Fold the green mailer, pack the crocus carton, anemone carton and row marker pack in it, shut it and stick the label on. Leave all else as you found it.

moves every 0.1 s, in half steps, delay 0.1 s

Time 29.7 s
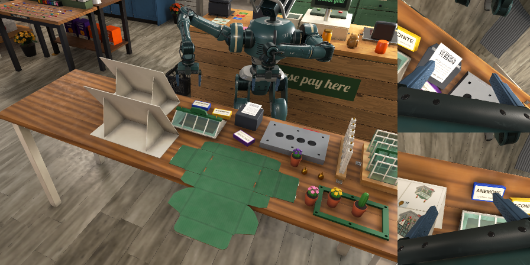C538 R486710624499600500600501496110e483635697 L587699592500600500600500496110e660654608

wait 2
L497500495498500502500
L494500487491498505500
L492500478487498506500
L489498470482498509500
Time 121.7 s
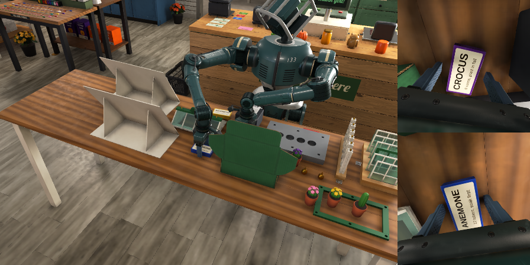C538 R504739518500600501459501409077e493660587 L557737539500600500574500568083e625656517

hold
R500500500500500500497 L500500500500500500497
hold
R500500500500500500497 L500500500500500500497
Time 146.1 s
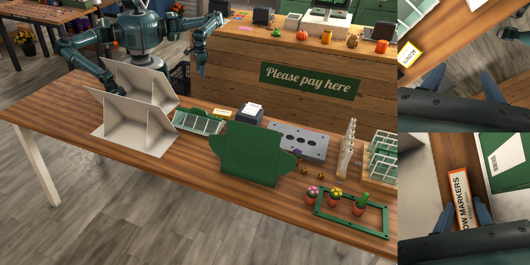C538 R397738599536591482455500411040e317660644 L503697637500600500471500596069e528644708

R500500500500500500497
hold
R500500500500500500497
hold
hold
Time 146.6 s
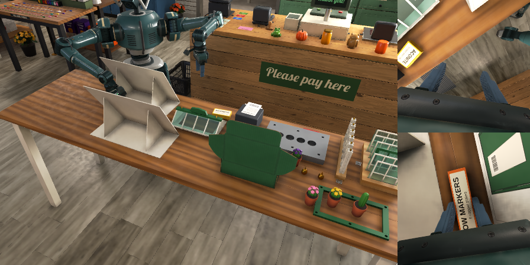C538 R397739599537591482455500411034e317660644 L503697637500600500471500596069e528644708

hold
R496476501
R489450502
R481426503e476464518
R475412502
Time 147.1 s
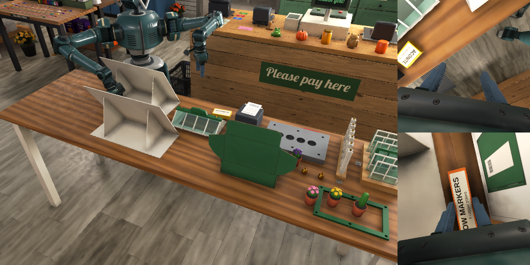C538 R395729599537591482455500411034e314656647 L503697637500600500471500596069e528644708

R470400499
R466392496500500502500
R466390496
R470390497
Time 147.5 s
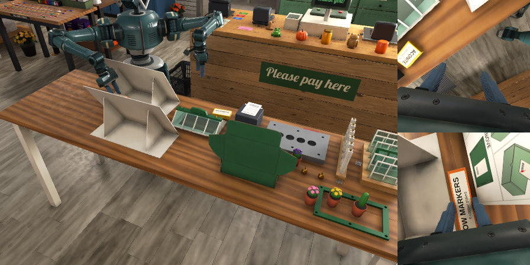C538 R388706599536591481455500411034e307649653 L503697637500600500471500596069e528644708

R472390499500498500500e486466522
R475388502e493464519
R479388502e500466514
R481392503e504466511
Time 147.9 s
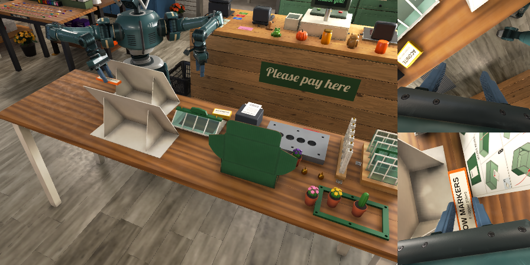C538 R382682599537591482455500411034e305642657 L503697637500600500471500596069e529644708

R493398505e513464506
R506406511500498502500e520464502
R516416515500482502500e529466495
R519424520501462504500
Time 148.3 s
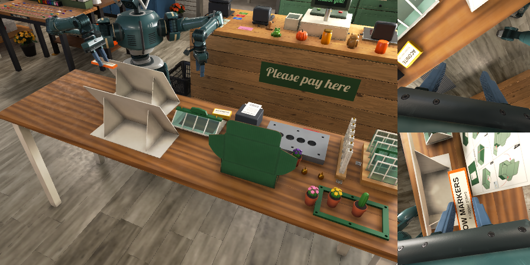C538 R382663601536591483457500410034e307636658 L503697637500600500471500596069e528644708

R524440527501442504500
R529456532502430500500
R531476534501424496500
R527490531501430494500
